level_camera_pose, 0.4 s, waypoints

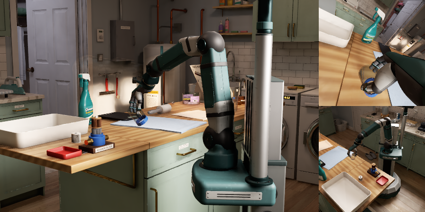R -111 309 1909, -17 98 -5, -41 -2 91, 50, tips 16 14 124, 21 79 125, 4 79 125. Base. Camera 425, 0 15 99, 100 0 0
R472577727483598495459498591050t500500500i500500500m500500500 B500500500

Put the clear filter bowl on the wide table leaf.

R462577709441580494488498599036t502535491i499477495m501487497
